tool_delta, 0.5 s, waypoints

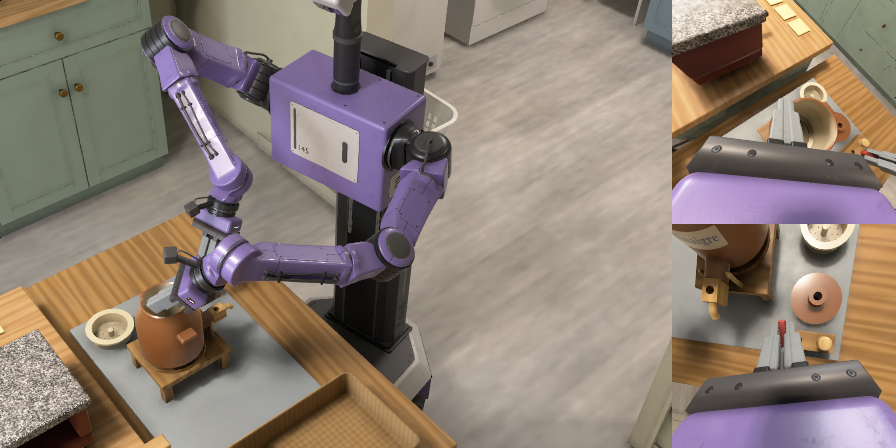R -256 1365 1395, -28 87 -41, -83 0 56, 9. L -313 1237 1151, -76 64 6, 8 0 100, 0. Base. Camera 1498, 2 66 75, 100 -2 0

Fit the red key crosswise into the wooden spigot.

R556452490538501434491 L500500500 B500500500
